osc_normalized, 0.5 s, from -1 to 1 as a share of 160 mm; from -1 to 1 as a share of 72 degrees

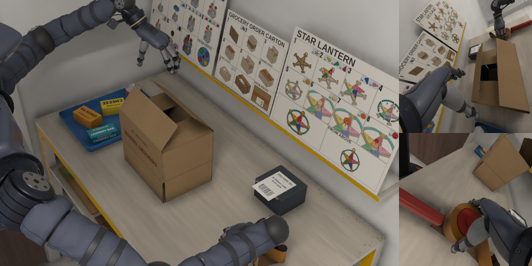R 550 -327 857, 0 0 -100, -11 99 0, 96, tips 16 -13 122, 22 112 121, 4 106 125, -13 102 121, -28 101 104. L 580 226 1154, 1 -2 -100, -62 79 -2, 96, tips 15 12 123, 21 -104 125, 5 -106 125, -12 -106 122, -28 -104 102. Base. Camera 28 -1054 1993, 38 69 -62, 88 -48 0

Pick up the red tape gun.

[-0.042, 0.048, 0.011, -0.002, 0.000, -0.175, -0.93, -0.017, -0.008, 0.005, 0.000, 0.000, 0.000, 0.001, -0.009, 0.004, 0.005, -0.006, 0.005, 0.000, 0.000, 0.000, 0.000, 0.000, 0.000, 0.000, 0.000, 0.000, -1.00, 0.000, 0.000, 0.000, 0.000, 0.000, 0.000, 0.000, 0.000, 0.000, 0.000, 0.000, 0.000, 0.000, 0.000, 0.000, 0.000, 0.000, 0.000]
